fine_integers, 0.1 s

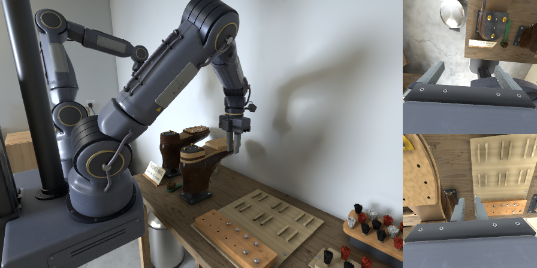R 508 -176 214, 0 0 -100, -1 -100 0, 21. L 363 258 341, 0 0 -100, 0 -100 0, 110. Base. Camera -43 -671 473, 61 75 -27, 78 -63 0
50755,-17612,21394,-31401,136,-66,2142,36334,25773,34054,31403,5,-38,11000,0,0,0

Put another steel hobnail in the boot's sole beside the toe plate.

47307,-20517,18935,-31402,131,-25,2142,36320,25778,34056,31410,3,-37,11000,-21,-9,0
